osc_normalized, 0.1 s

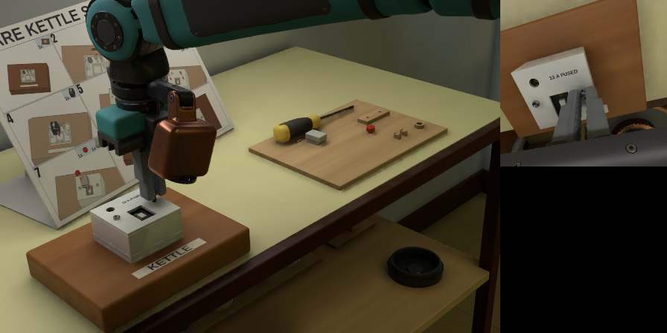R 647 124 107, 0 0 -100, -7 -100 0, 8. Camera -66 643 577, 64 -62 -46, -72 -70 -5

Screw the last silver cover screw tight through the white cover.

[-0.001, 0.000, -0.010, 0.000, 0.000, 0.000, 1.00]
